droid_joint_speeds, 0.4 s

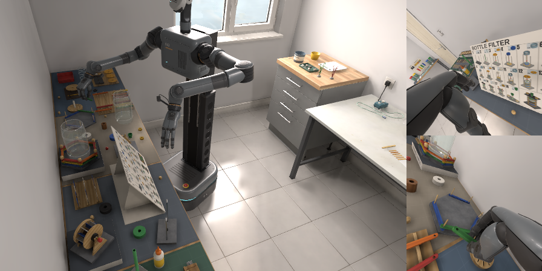R joints -18 49 13 97 65 -50 -19, 451 -541 97, 5 3 -100, 99 10 5, 4, tips 16 33 123, 24 54 125, 6 54 124, -14 42 57. L joints 50 91 -55 111 -122 67 -108, 544 340 272, 0 1 -100, -87 -50 0, 96, tips 17 13 122, 29 -106 123, 6 -107 125, -18 -107 121. Torso joints 771. Base. Camera 1332 1135 1143, -64 -47 -61, -63 78 6

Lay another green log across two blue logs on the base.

[0.73, -0.27, -0.43, -0.37, -1.14, -0.13, 1.22, 1.00, 0.000, 0.000, 0.000, 0.000, 0.000, 0.000, 0.000, 0.000, 0.000, 0.000, 0.000, 0.000, 0.00, 0.00, 0.00, 0.00, 0.00, 0.00, 0.00, 0.00, 0.000, 0.000, 0.000, 0.000, 0.000, 0.000, 0.000, 0.000, 0.000, 0.000, 0.000, 0.000, 0.000, 0.000, 0.000, 0.000]
